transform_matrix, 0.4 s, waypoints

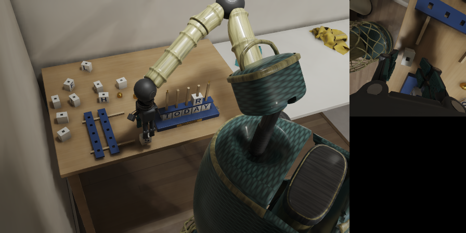R 525 -57 91, 0 0 -100, 90 -45 0, 56. Base. Camera -58 623 1178, 36 -56 -75, -80 -60 6
matrix: 0.445 0.895 0.000 0.525 0.895 -0.445 0.001 -0.057 0.001 0.000 -1.000 0.091; gripper: 0.056
base: 0.000 0.000 0.000

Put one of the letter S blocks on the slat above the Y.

matrix: 0.446 0.895 0.000 0.526 0.895 -0.446 0.001 -0.058 0.001 0.000 -1.000 0.052
